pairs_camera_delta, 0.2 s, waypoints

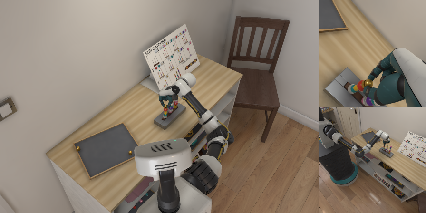R 33 -9 1576, 0 69 72, -90 -31 30, 4, tips 15 33 125, 17 59 126, 6 44 70, -10 40 62, -21 40 57. Base. Camera 2063, 0 -70 -72

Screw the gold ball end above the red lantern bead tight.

position x=+0 y=+0 z=+0 grip=+1 thumb thumb_x=+1 thumb_y=-3 thumb_z=+0 index index_x=-2 index_y=+3 index_z=+0 middle middle_x=+0 middle_y=+0 middle_z=+0 ring ring_x=+0 ring_y=+0 ring_z=+0 little little_x=+0 little_y=+0 little_z=+0 | base forward=+0 left=+0 turn_left=+0.0
